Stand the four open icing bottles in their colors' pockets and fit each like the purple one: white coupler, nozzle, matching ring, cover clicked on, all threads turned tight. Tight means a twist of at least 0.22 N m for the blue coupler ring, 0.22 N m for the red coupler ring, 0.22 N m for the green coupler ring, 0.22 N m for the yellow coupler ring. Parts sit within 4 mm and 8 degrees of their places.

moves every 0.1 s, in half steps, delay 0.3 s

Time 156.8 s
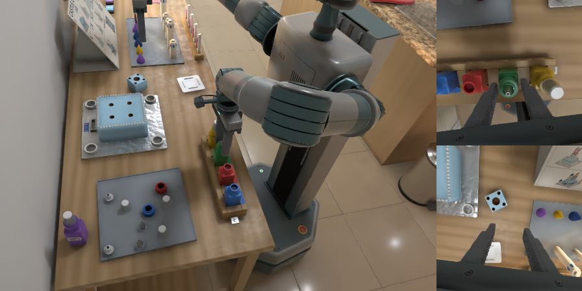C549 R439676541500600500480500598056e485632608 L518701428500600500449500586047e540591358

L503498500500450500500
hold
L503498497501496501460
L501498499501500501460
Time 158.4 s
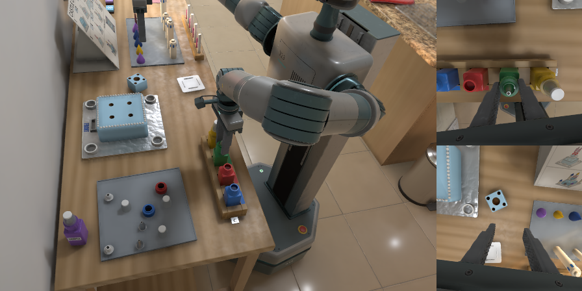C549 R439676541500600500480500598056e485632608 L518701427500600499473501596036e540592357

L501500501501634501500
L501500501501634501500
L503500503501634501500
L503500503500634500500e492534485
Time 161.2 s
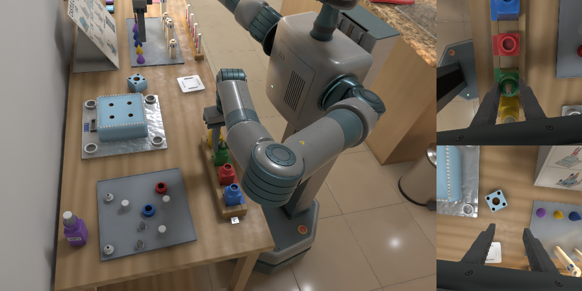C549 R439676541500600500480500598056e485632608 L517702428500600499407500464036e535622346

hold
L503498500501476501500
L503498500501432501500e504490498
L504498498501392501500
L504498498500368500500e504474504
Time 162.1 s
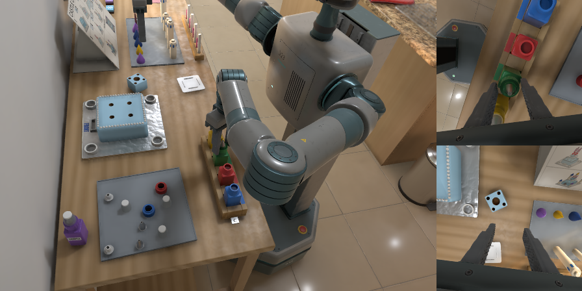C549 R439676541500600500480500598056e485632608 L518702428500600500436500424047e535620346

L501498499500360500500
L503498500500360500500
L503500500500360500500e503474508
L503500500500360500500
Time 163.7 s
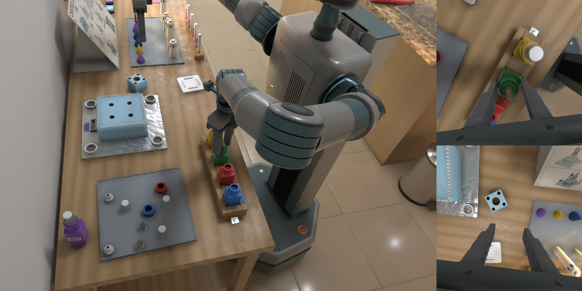C549 R439676541500600500480500598056e485632608 L517702428500600500553500585047e539601353

L503498497500360500500
L503498500500360500500e505464524
L503498500500360500500
L503498500500360500500
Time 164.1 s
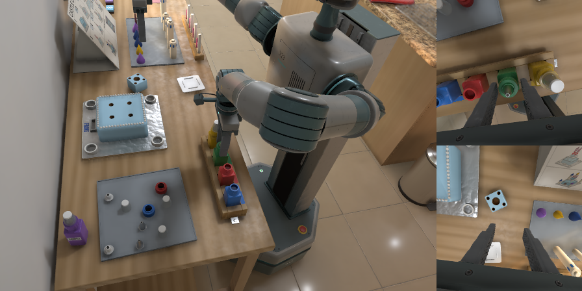C549 R439676541500600500480500598056e485632608 L518702428500600500463500593047e540593357

L501498499500384500500e505466527
L501498499500428500500
hold
hold
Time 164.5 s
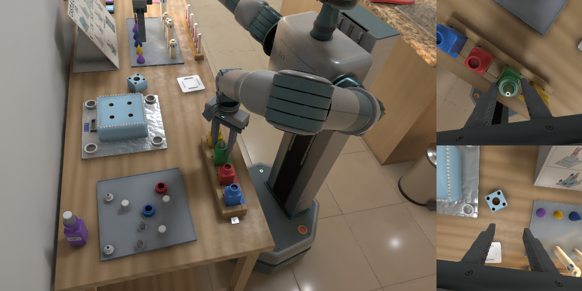C549 R439676541500600500480500598056e485632608 L518702428500600500411501546047e541588360

L503500500499498501460
L503500500499500501460
L503498500500500500490
L503498500501500501490
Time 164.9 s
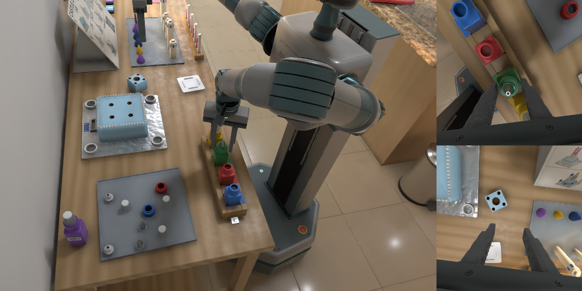C549 R439676541500600500480500598056e485632608 L518702428501600500401501516047e541585363

L503500500501524501490
L503500500500568500500
L503500500500610500500
L503500500501632499500
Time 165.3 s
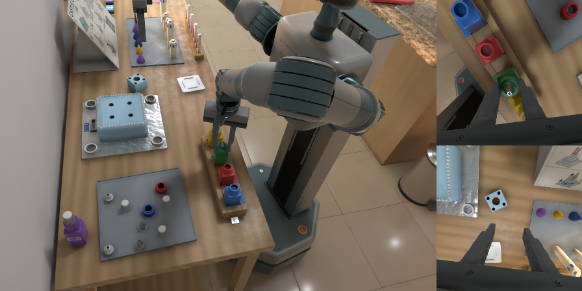C549 R439676541500600500480500598056e485632608 L518702428500600500401500516036e541585363

L503500500503640500500e494544468
L503500500503640500500
L501500501501640501500
L501500501501640501500
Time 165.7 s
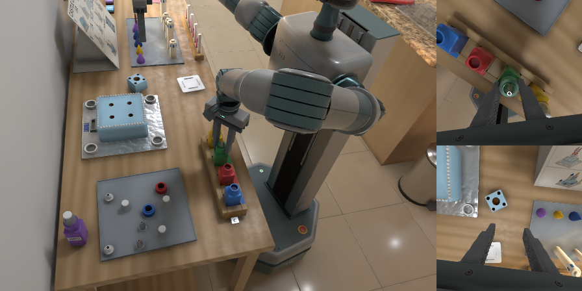C549 R439676541500600500480500598056e485632608 L518702428500600499421501562036e540590360

L501500501501642501500e494538480
L501500501503642500500
L502500504503642500500
L503500503501640501500
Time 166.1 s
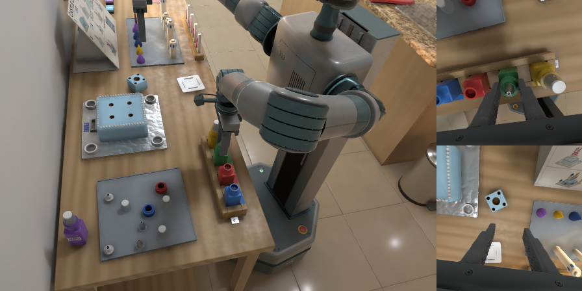C549 R439676541500600500480500598056e485632608 L518702427500600499502501600036e539598354

L501500501501640501500e494536483
L501500501501640501500
L501500501503642500500
L501500501503642500500e495534490
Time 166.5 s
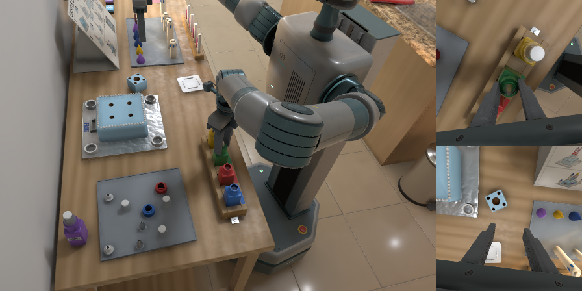C549 R439676541500600500480500598056e485632608 L518702427500600499567500574036e538602352

L501500501501642501500
L503500503501640501500
L503500503501640501500
L503500503503640500500e497532489
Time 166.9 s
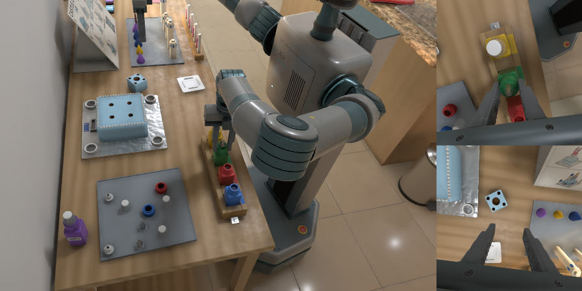C549 R439676541500600500480500598056e485632608 L518702427501600500600499501036e537608350

L501500501503642500500
L501500501503640500500
L501500501503640500500e497530489
L504500501503640500500
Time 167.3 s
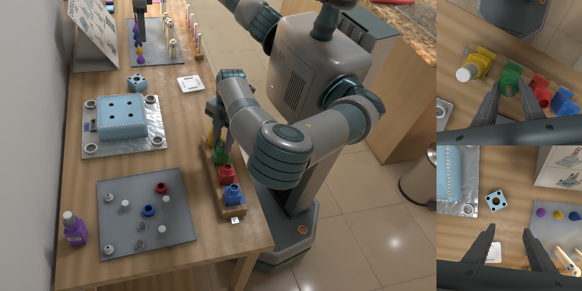C549 R439676541500600500480500598056e485632608 L518702428500600499569499427036e536612349

L504500501503642500500
L504500501501642501500e498526493
L504500501503642500500
L503500500503640500500
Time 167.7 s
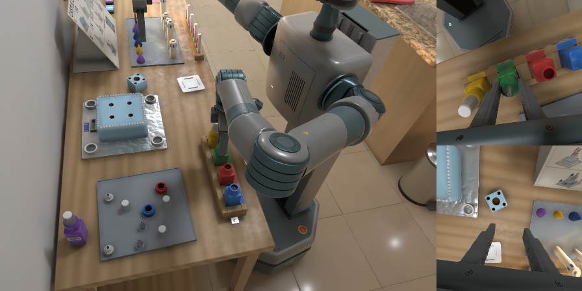C549 R439676541500600500480500598056e485632608 L518703427501600499494499400036e535617347

L503500500501616499500
L503500500501572499500
hold
hold
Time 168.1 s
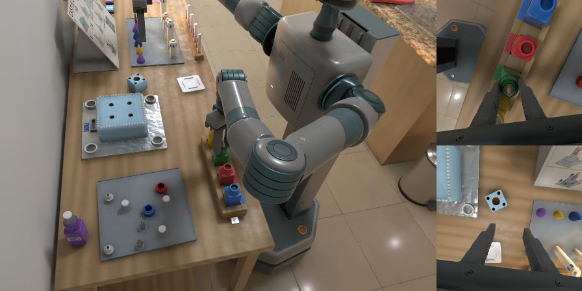C549 R439676541500600500480500598056e485632608 L518703428500600499422499437036e535621346

hold
hold
L503500500501500501511
hold
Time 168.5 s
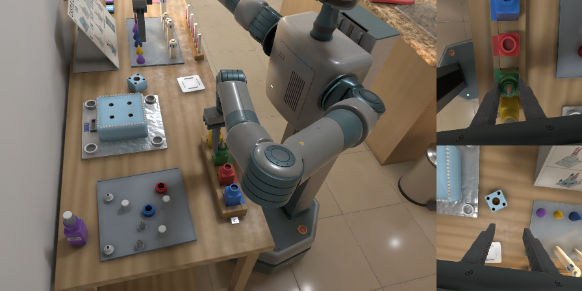C549 R439676541500600500480500598056e485632608 L518703428500600499407500464036e535623346

hold
L503498500
L503498500500494500500
L503498500500456500500e500488503
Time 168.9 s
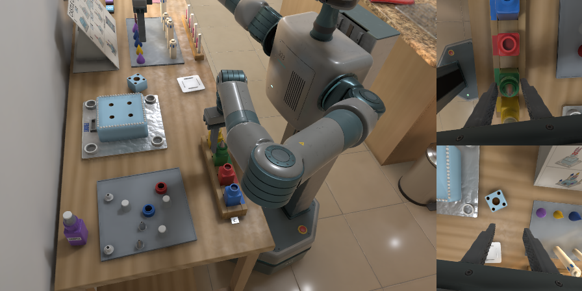C549 R439676541500600500480500598056e485632608 L518703428500600500406500465047e535623346

L503498500500414500500
L503498500500384500500
L503498500500372500500e503480503
L503498500500368500500
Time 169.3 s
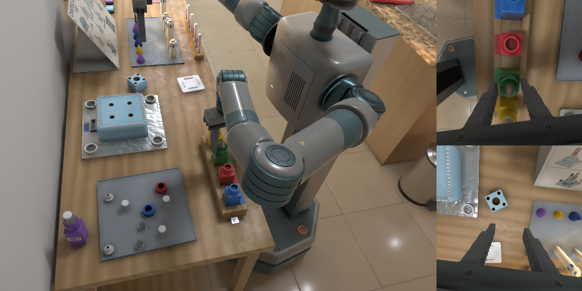C549 R439676541500600500480500598056e485632608 L518703428500600500412500453047e535623346

L503498500500366500500e504474504
L503498500500366500500
L503498500500366500500
L501498499500366500500e506476503
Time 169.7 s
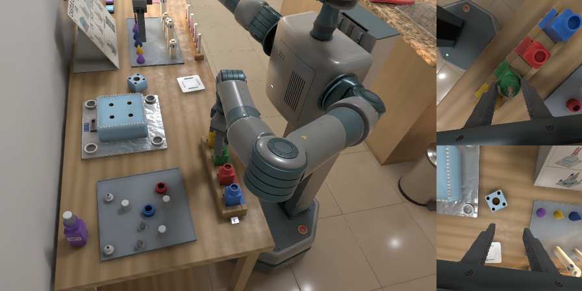C549 R439676541500600500480500598056e485632608 L518703428500600500467500406047e535619347

L501498499500366500500
L503500500500366500500
L503500500499366501500e502478507
L503498500499366501500
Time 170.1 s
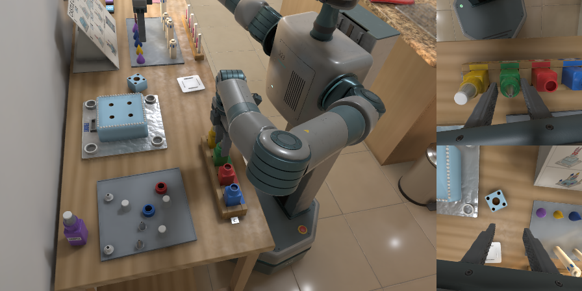C549 R439676541500600500480500598056e485632608 L518703428501600500552500415047e536614348

L503498497500366500500e506472508
L503498500500366500500
L504498498500366500500
L503498500500366500500e503470514
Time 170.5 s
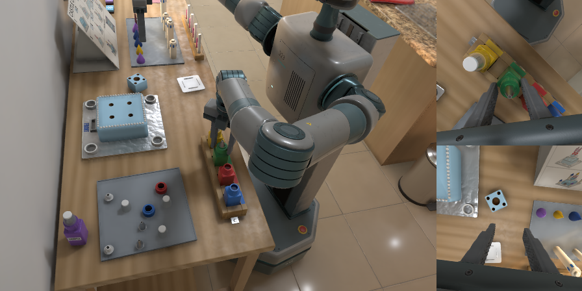C549 R439676541500600500480500598056e485632608 L518703428500600500594500467047e537611349

L501498499500366500500
L503500500500366500500
L503498500500366500500
L503500500500366500500e503472514
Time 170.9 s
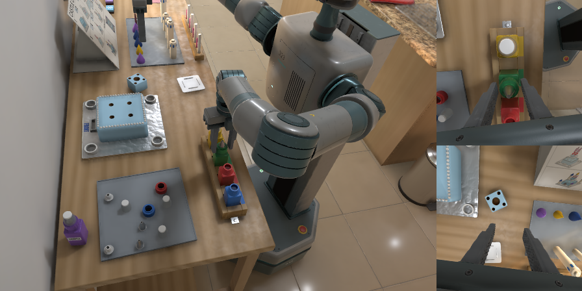C549 R439676541500600500480500598056e485632608 L518703428500600500590500543047e537606351

L503498497500366500500
L504498498500366500500
L503498500500372500500
L503498500500410500500e502478515
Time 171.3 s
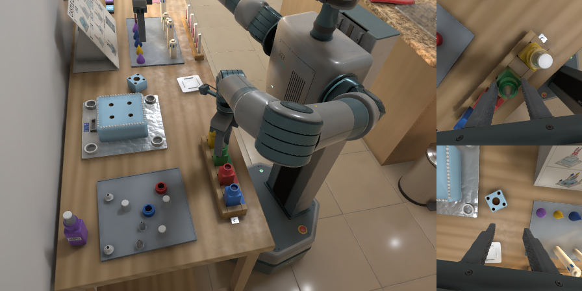C549 R439676541500600500480500598056e485632608 L518703428500600500533500594047e538601353

L501498499500452500500
hold
L503500500500496500460
L503500500500500500460
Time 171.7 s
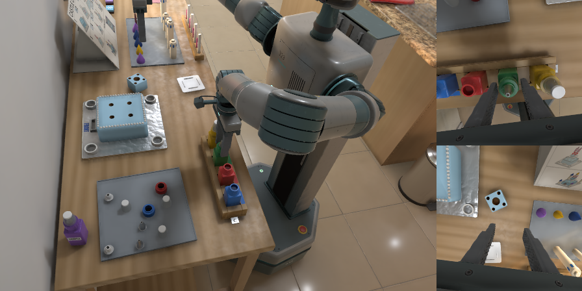C549 R439676541500600500480500598056e485632608 L518703428500600500468500595047e539596356

L503500500500500500460
L503500500500500500490
L503500500500508500490
L503500500500546500490
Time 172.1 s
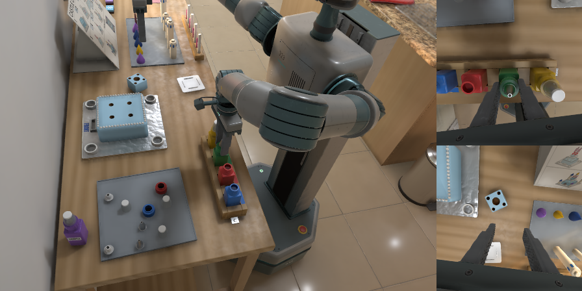C549 R439676541500600500480500598056e485632608 L518703428500600500465500594036e539595356

L503500500501588501500
L503500500501620501500e495532482
L503500500501634501500
L503500500501638501500
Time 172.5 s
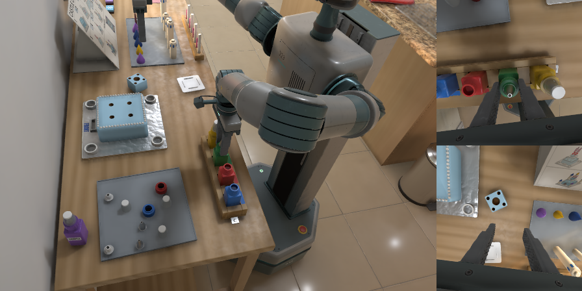C549 R439676541500600500480500598056e485632608 L518703428500600499485501599036e539597355

L501500501501638501500
L501500501501638501500e495532485
L501500501501640501500
L501500501501640501500
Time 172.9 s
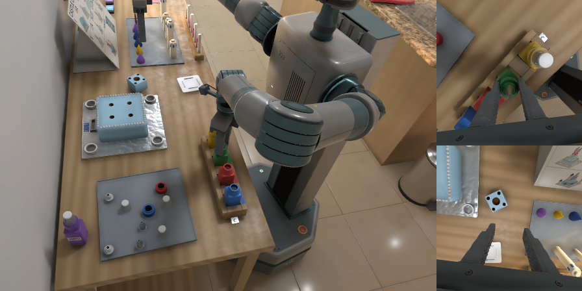C549 R439676541500600500480500598056e485632608 L518703427500600500551500586036e538601353

L501498501501640501500
L501498501501638501500e497530489
L501498501503638500500
L501498501503638500500
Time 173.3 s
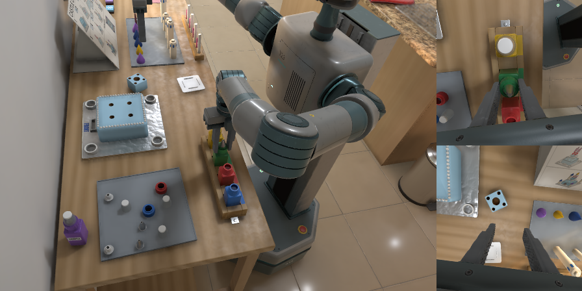C549 R439676541500600500480500598056e485632608 L518703427500600499598500522036e537606351

L501498501503640500500e498530487
L503500500501642501490
L500500500501642501490
L501500501501642501490e495526493
